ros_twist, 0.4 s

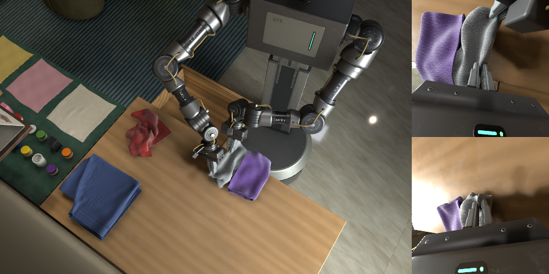R 578 -147 873, 41 27 -87, -14 -93 -35, 7. L 456 -111 871, 56 5 -83, -18 -97 -18, 7. Base. Camera 1184 118 2482, -41 -20 -89, -38 92 -3

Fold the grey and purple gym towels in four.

right_twist: {linear: {x: -0.007, y: -0.026, z: -0.071}, angular: {x: 0.00, y: 0.00, z: 0.00}}
right_gripper: {position: 0.003}
left_twist: {linear: {x: -0.007, y: -0.025, z: -0.073}, angular: {x: 0.00, y: 0.00, z: 0.00}}
left_gripper: {position: 0.004}
cmd_vel: {linear: {x: 0.000, y: 0.000}, angular: {z: 0.000}}
